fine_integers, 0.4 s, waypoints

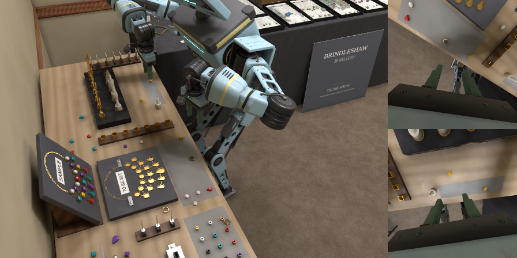R 352 -98 150, 0 0 -100, -10 -99 0, 48. L 348 307 182, -1 0 -100, 16 -99 0, 48. Base. Camera 875 1131 1033, -39 -62 -68, -85 52 2
35185,-9835,15007,-31373,1593,-37,4763,34799,30720,18237,-31310,-2571,128,4759,0,0,0

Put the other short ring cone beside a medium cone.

35229,-978,8309,-31205,2860,-114,4763,34809,30724,18228,-31322,-2570,129,4759,3,-11,1
